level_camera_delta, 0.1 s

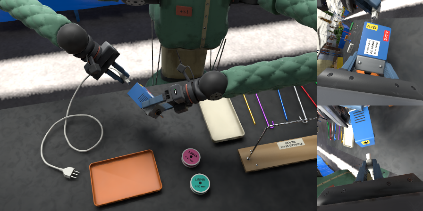R -124 741 629, 63 78 -4, -67 51 -54, 16. L -30 759 517, -90 44 -7, 40 86 31, 65. Camera 883, -1 82 57, 100 1 0

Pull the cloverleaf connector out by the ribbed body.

R500500500500500500484 L500502500503500498490
